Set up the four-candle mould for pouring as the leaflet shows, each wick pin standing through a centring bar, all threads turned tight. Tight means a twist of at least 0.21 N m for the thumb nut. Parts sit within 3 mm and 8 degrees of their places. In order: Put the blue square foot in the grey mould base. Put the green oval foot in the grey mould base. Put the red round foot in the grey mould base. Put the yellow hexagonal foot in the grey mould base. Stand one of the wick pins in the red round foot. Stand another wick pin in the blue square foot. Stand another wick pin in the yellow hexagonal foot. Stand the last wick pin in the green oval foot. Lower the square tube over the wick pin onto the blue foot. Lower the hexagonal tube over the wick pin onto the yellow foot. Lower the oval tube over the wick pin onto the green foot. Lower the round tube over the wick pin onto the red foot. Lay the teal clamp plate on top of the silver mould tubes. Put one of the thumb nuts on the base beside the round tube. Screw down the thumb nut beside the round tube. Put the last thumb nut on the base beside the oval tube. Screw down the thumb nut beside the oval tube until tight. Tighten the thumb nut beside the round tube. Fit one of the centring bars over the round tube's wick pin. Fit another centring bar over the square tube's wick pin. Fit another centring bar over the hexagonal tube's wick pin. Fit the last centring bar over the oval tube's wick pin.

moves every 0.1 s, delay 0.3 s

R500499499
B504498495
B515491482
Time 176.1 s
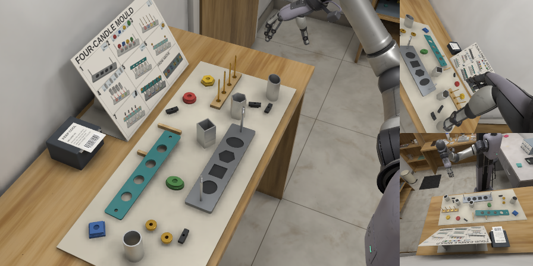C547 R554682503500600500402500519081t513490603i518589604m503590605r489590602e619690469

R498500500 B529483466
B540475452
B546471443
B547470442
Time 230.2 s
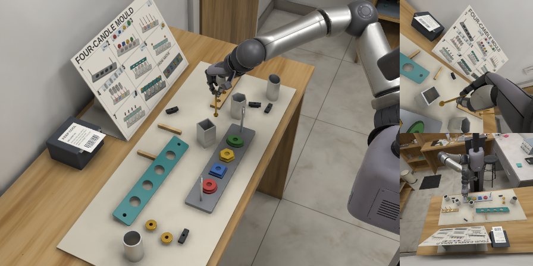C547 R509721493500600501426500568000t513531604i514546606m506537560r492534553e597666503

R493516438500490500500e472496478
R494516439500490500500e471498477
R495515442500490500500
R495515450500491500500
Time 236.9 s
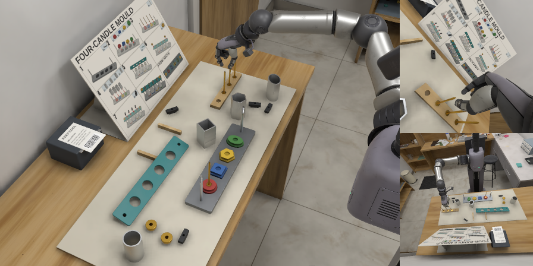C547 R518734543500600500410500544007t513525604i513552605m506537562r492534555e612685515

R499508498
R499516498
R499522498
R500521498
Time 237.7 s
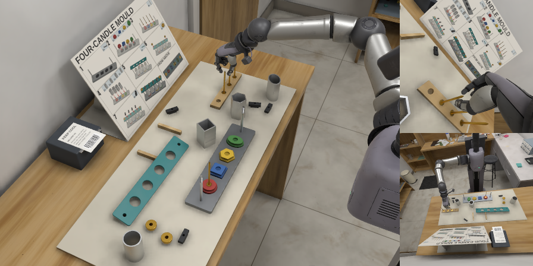C547 R518741543500600500410500544007t513525604i513552605m506537562r492534555e611686515

Rt500504500i500498501
Rt500505500i500497501
Rt500505500i501496500
Rt500505500i501493500
Rt500505500i501494500
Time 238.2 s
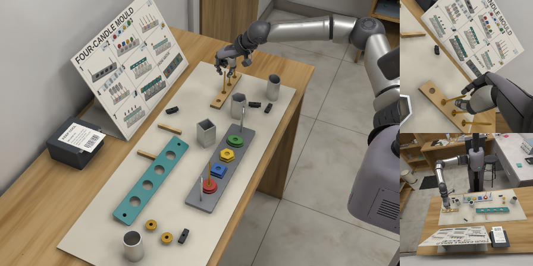C547 R518742543500600500410500544005t513527605i513552606m506537562r492534555e611687515

Rt500505500i501493499
Rt500502499
Ri500496499m500499499r500500499
hold
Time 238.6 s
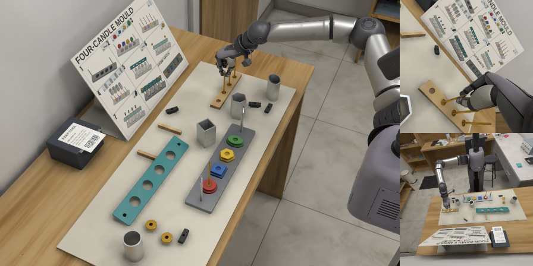C547 R518742543500600500410500544000t513532605i514546606m506537562r492534555e611687515

Rm500500498
Rr500500499
R500497499
R500493499
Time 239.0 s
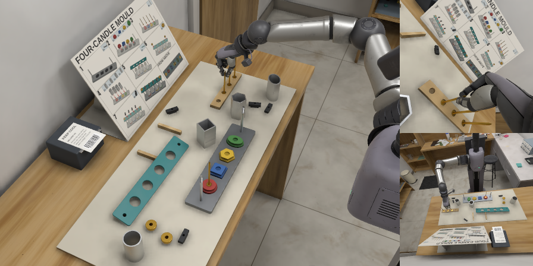C547 R518742543500600500410500544000t512531605i514545606m506536561r492534554e611687515

R500488499
R500485499
R500483499
R500482499
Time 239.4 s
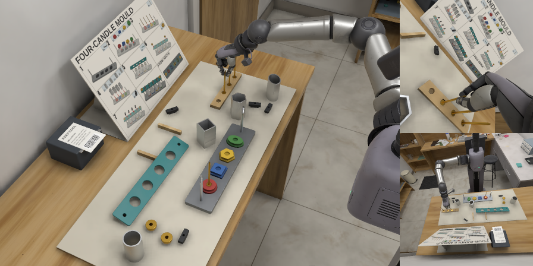C547 R518741543500600500410500544000t512531605i514545606m506537560r492534554e611687515

R500486499
hold
hold
hold
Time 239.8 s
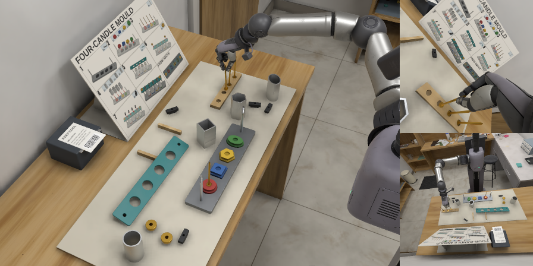C547 R518736543500600500410500544000t512531605i514545606m506537560r492534554e611685515

R500489495
R500480490
R498474478e504493498
R497475465
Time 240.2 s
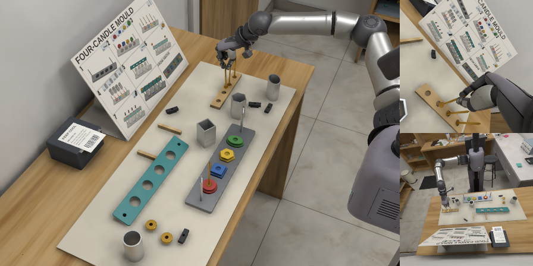C547 R518734543500600500410500544000t512531605i514545606m506537560r492534554e611684515

R495476452
R494477443
R494481437
R494486434e493485493
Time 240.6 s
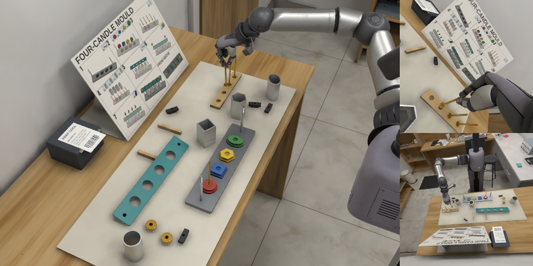C547 R517726533500600500410500544000t512531605i514545606m506537560r492534554e613681514

R494492433
R494497432
R493500432
R493503432
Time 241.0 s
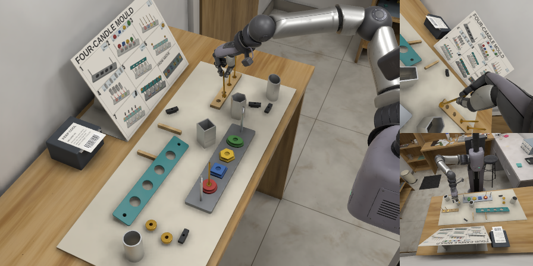C547 R514721511500600500410500544000t512531605i514545606m506537560r492534554e610675511

R493507433e474484484
R494512434e470486482
R494516435e467489480
R494519438e465489478
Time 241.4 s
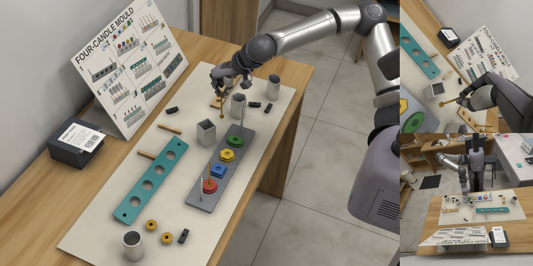C547 R512722488500600500410500544000t512531605i514545606m506537560r492534554e603668506

R495520445e467492478
R496520454e471495480
R497520468e478500486
R499520481
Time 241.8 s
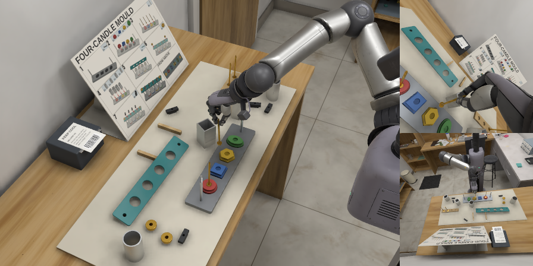C547 R510727469500600500410500544000t512531605i514545606m506537560r492534554e594665501

R500515491
hold
hold
hold
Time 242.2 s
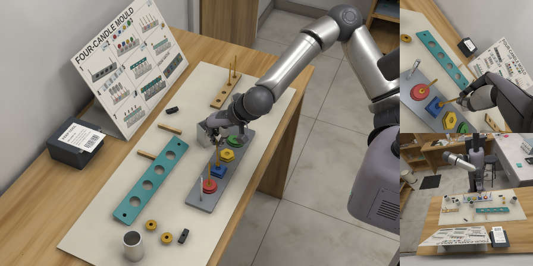C547 R509734459500600500410500544000t512531605i514545606m506537560r492534554e585665495

R500501500
R501503500
R501504499
R501504499
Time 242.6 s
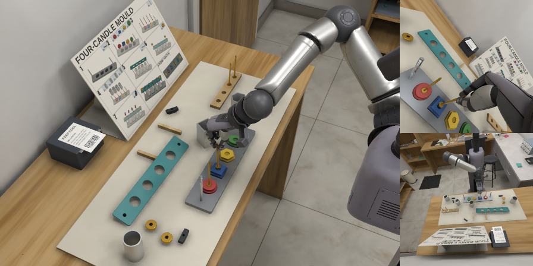C547 R509735458500600500410500544000t512531605i514545606m506537560r492534554e584665495

R500503499
R500503499
R500503499
R500503499
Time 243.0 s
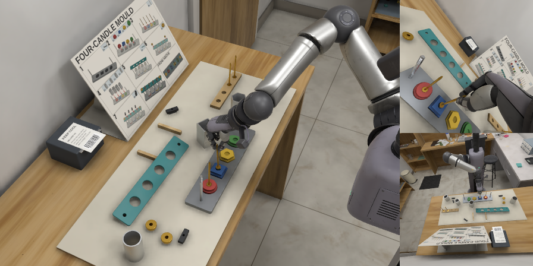C547 R509737459500600500410500544000t512531605i514545606m506537560r492534554e584666495

hold
hold
hold
Rt501502499i500498499
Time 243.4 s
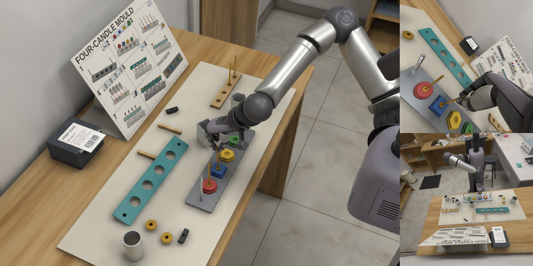C547 R509738459500600500410500544000t512531605i514545606m506537560r492534554e584666495

Rt500501500i500499500
Rt500499500i500501500
Rt500498500i500503501
Rt500497500i499505501
Rt500496500i499506501
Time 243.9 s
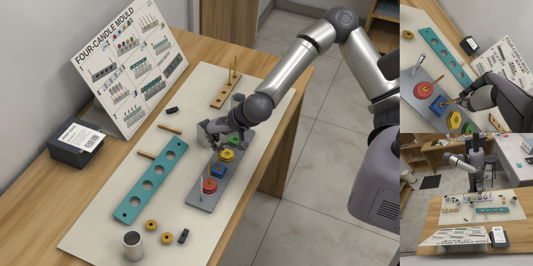C547 R509738459500600500410500544000t512529605i514544606m506537560r492534554e583666495

Rt500496500i498511500m500500501r500500501
Rt501499500m500500502
Ri500505499
Ri500500499r500500501
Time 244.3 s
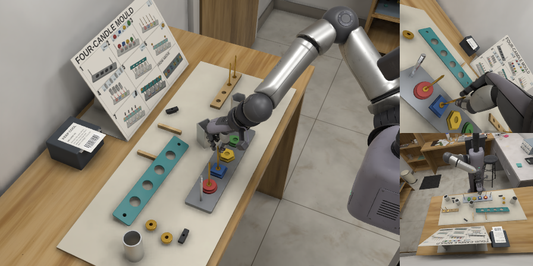C547 R509738459500600500410500544003t512526605i513547606m506537560r492534554e583666495

hold
hold
R500498499
R500488500
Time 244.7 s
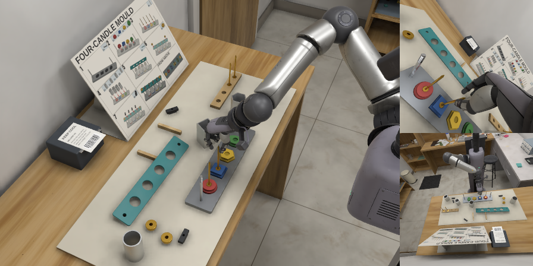C547 R509738459500600500410500544007t513526605i513554606m506537562r492534555e583666495

R501477503
R502470513
R504471525
R506479543e531506523
R509488558e536514529
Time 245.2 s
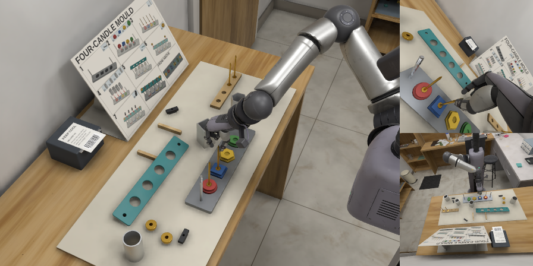C547 R509735459500600500410500544007t513526605i513553606m506537562r492534555e585665495

R510494569e540520531
R511495573e540521527
R511496574e537522523
R511497574e534522519
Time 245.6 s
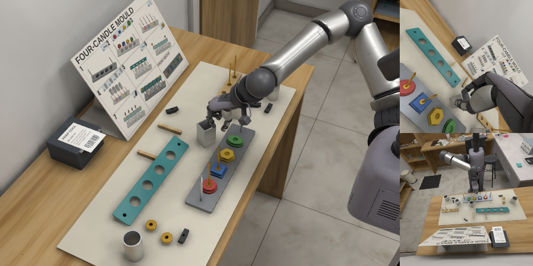C547 R511727475500600500410500544007t513526605i513553606m506537562r492534555e598667504

R511499574e529521515
R510501574e524521512
R511504574e519520510
R511506575e513520509
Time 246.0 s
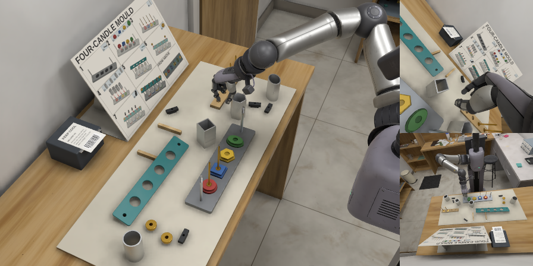C547 R515726497500600500410500544007t513526605i513553606m506537562r492534555e608673510

R511507574
R510507573
R509506566
R508507556
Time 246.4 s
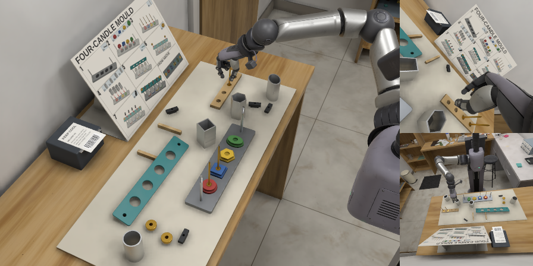C547 R518727523500600500410500544007t513526605i513553606m506537562r492534555e615680514

R506510539
R504514523
R502511510
hold
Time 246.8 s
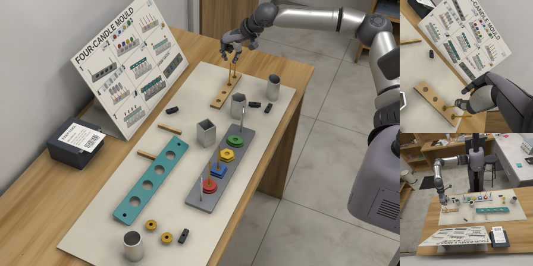C547 R522730547500600499410500544007t513526605i513553606m506537562r492534555e614684515

hold
hold
hold
hold
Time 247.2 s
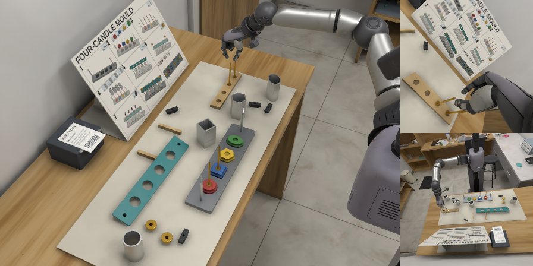C547 R523734553500600500410500544007t513526605i513553606m506537562r492534555e613686515

hold
R499499498
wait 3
R501508498
R501517498
R501523498
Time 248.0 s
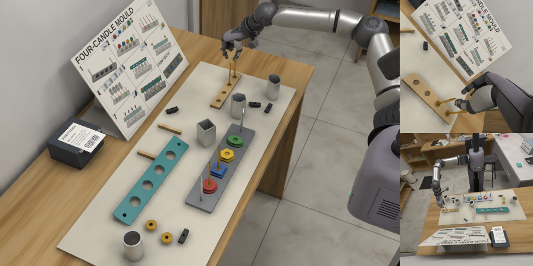C547 R523734553500600500410500544007t513526605i513553606m506537562r492534555e613686515

R501523499
R500515499
hold
hold
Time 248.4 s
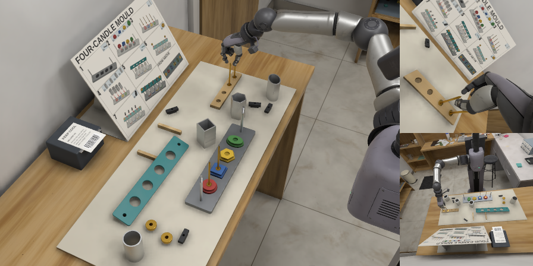C547 R523740553500600500410500544007t513526605i513553606m506537562r492534555e613687516

hold
Rt500505500i501495500
Rt500506500i501494500
Rt500506500i501494500
Rt500506500i501494500
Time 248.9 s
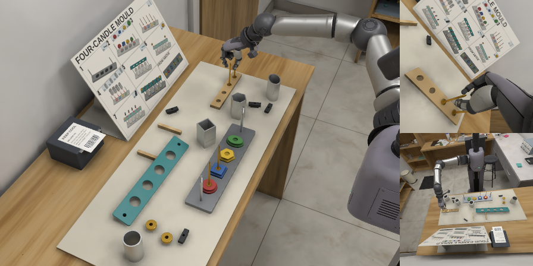C547 R523742553500600500410500544007t513526605i513553606m506537562r492534555e613688516

Rt500506499i501494499
Rt500503499i500496499
Rm500500499r500500499
R501497499
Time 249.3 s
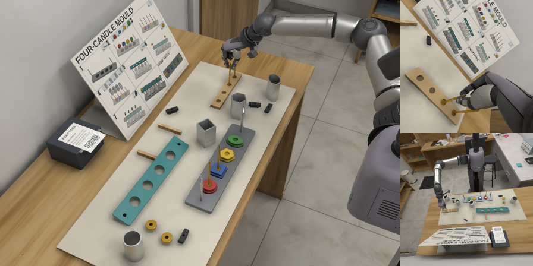C547 R523742553500600500410500544000t513532605i514547606m506537562r492534555e613688516

R501493499
R500488498
R500485498
R500483498e501499500
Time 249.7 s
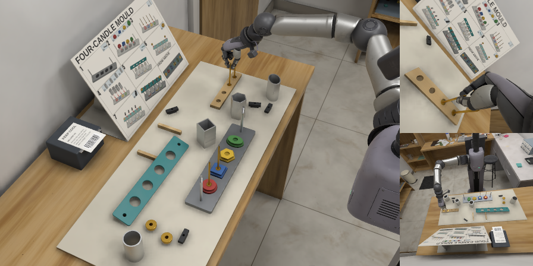C547 R523742553500600500410500544000t513532605i513546606m506537561r492534554e613688516

R500482499
R501487499
R500492499
R500497499
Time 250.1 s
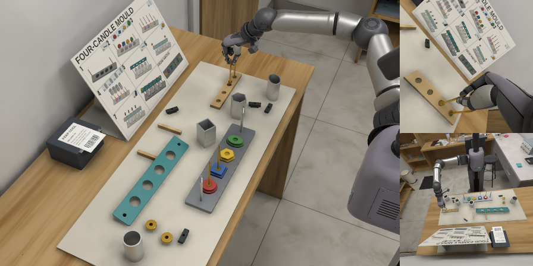C547 R523737552500600500410500544000t513532605i513546606m506537561r492534554e613687516

hold
hold
R500490496
R500482490
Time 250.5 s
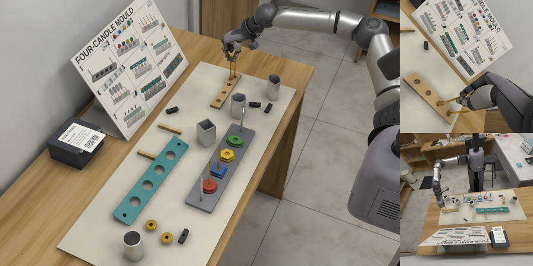C547 R523735553500600500410500544000t513532605i513546606m506537561r492534554e613687515

R499477479
R498478467
R497479455
R497479445
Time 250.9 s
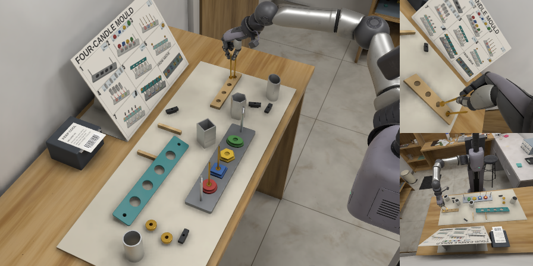C547 R523732551500600500410500544000t513532605i513546606m506537561r492534554e614686515

R496479440e506490497
R496481437
R496488436
R496496435
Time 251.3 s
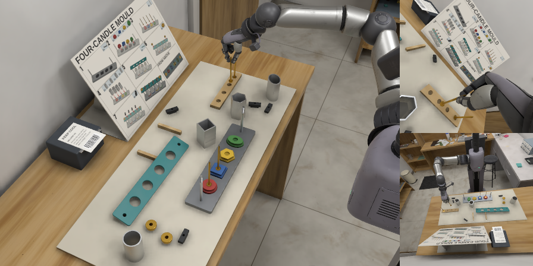C547 R522725536500600500410500544000t513532605i513546606m506537561r492534554e617682514

R496505435
R496510436
R496514437e482488493
R496515437e478488491
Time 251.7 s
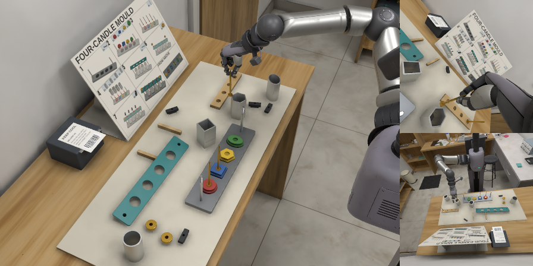C547 R520721514500600501410500544000t513532605i513546606m506537561r492534554e617677513

R496516437e474487489
R496515439e471486487
R496515447
R497515457
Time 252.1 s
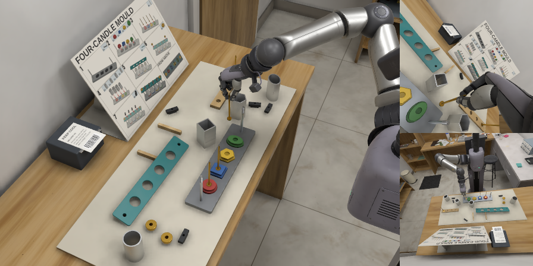C547 R518726493500600500410500544000t513532605i513546606m506537561r492534554e611673510

R498517471
R499517482
R500513491
hold
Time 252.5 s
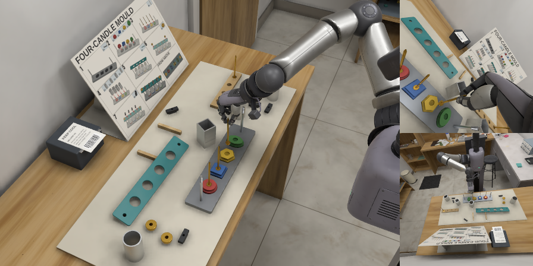C547 R517731476500600500410500544000t513532605i513546606m506537561r492534554e601668506

hold
R500500499
hold
hold
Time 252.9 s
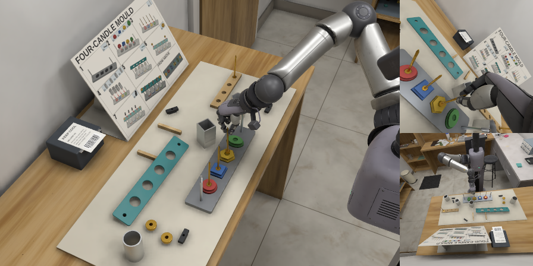C547 R517735473500600500410500544000t513532605i513546606m506537561r492534554e597668504

hold
R500500499
hold
R499501499
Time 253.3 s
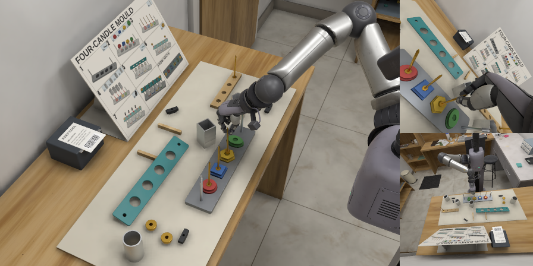C547 R517736473500600500410500544000t513532605i513546606m506537561r492534554e597668504

R499501499
R499501499
R499501499
R499502499
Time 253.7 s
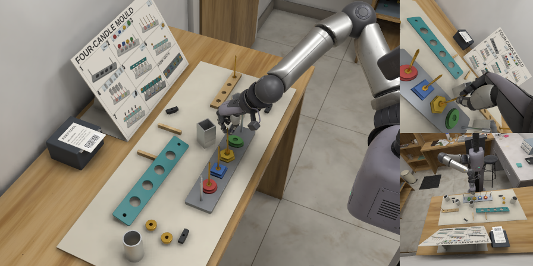C547 R517736473500600500410500544000t513532605i513546606m506537561r492534554e597668504

R499503499
R500503499
R500503499
R500503499
